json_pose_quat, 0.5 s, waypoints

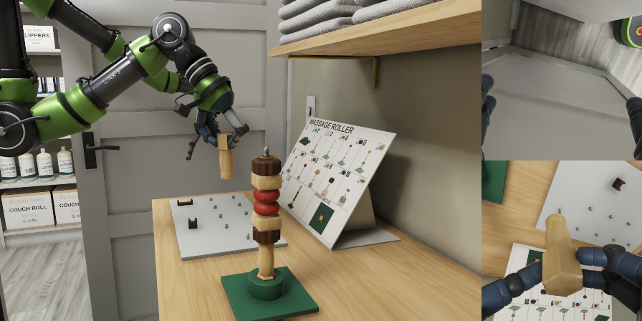R 445 -350 252, 32 17 -93, -28 96 7, 25, tips 0 -21 129, 12 20 130, -12 20 130. L 636 242 108, 0 0 -100, -100 0 0, 126, tips 0 75 145, 12 -74 147, -12 -74 147. Base. Camera 141 -995 378, 45 87 -22, 89 -46 -1
{"right": {"position": [0.445, -0.350, 0.252], "rotation": [0.174, -0.135, 0.973, 0.061], "gripper": 0.025, "thumb": [0.000, -0.021, 0.129], "index": [0.012, 0.020, 0.130], "middle": [-0.012, 0.020, 0.130]}, "left": {"position": [0.636, 0.242, 0.108], "rotation": [0.001, 0.707, -0.708, -0.001], "gripper": 0.126, "thumb": [0.000, 0.075, 0.145], "index": [0.012, -0.074, 0.147], "middle": [-0.012, -0.074, 0.147]}, "base": [0.000, 0.000, 0.000]}

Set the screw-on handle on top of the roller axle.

{"right": {"position": [0.441, -0.438, 0.356], "rotation": [0.161, -0.296, 0.937, 0.087], "gripper": 0.010, "thumb": [0.000, -0.014, 0.126], "index": [0.012, 0.014, 0.128], "middle": [-0.012, 0.015, 0.128]}, "left": {"position": [0.637, 0.242, 0.108]}}
